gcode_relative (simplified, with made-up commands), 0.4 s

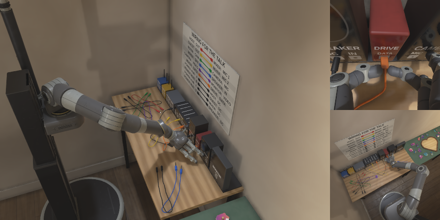R 740 -230 43, 71 -13 -69, -9 -99 9, 9, tips 0 -17 158, 30 95 176, 0 15 161, -30 94 177. Base. Camera 155 -1349 1382, 26 72 -64, 94 -35 -1

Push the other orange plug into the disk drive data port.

G91 G1 X0.0 Y0.0 Z0.0 A0.0 B0.0 C0.0 S20.1
M100 (thumb) 0.0 -7.9 1.3
M100 (index) 0.0 8.5 -4.5
M100 (middle) 0.0 8.4 2.1
M100 (ring) 0.0 9.1 -4.6
